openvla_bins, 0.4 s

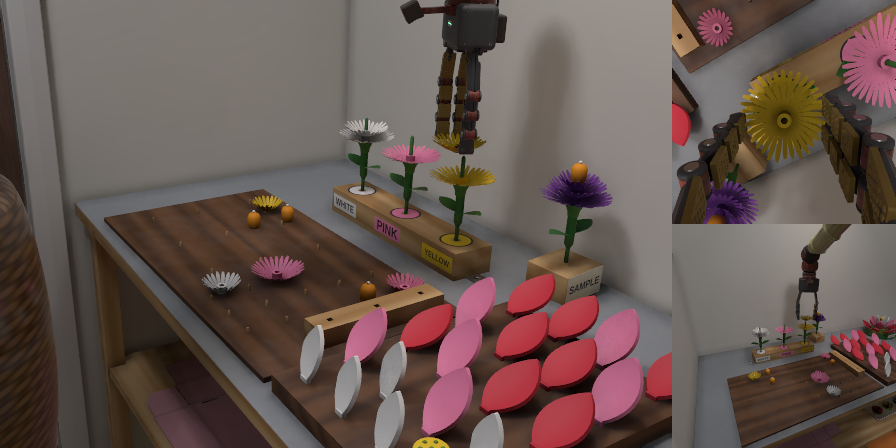R 173 -129 1094, -3 93 37, -13 -37 92, 67. Camera 489, 3 -93 -37

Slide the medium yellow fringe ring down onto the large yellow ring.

133 133 130 128 128 128 128
